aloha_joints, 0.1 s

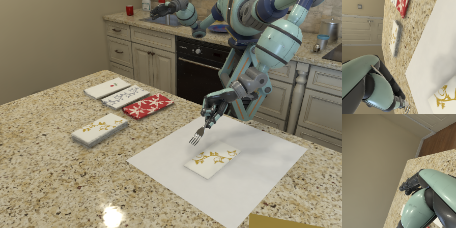R joints 29 43 -19 140 -122 49 -64, 447 -57 363, 2 100 7, 96 0 -28, 96, tips 15 -12 123, 21 106 124, 4 106 125, -13 107 122. L joints 24 122 -81 115 -74 -27 117, 325 664 121, 41 64 -65, -84 54 0, 0, tips 11 -41 125, 17 -49 125, 6 -43 65, -10 -42 58. Torso joints 502. Camera 486 1499 638, -4 -87 -49, -100 5 -1
[0.419, 2.127, -1.416, 2.007, -1.298, -0.466, 2.038, 0.00, 0.011, -0.041, 0.125, 0.017, -0.049, 0.125, 0.006, -0.043, 0.065, -0.010, -0.042, 0.058, 0.505, 0.744, -0.332, 2.452, -2.121, 0.847, -1.111, 1.00, 0.015, -0.012, 0.123, 0.021, 0.106, 0.124, 0.004, 0.106, 0.125, -0.013, 0.107, 0.122, 0.502]

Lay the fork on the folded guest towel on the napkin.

[0.435, 2.113, -1.469, 1.890, -1.506, -0.461, 2.275, 0.00, 0.015, -0.047, 0.123, 0.017, -0.046, 0.124, 0.006, -0.043, 0.069, -0.010, -0.041, 0.062, 0.502, 0.744, -0.332, 2.451, -2.122, 0.845, -1.113, 1.00, 0.015, -0.012, 0.123, 0.021, 0.106, 0.124, 0.004, 0.106, 0.125, -0.013, 0.107, 0.122, 0.503]
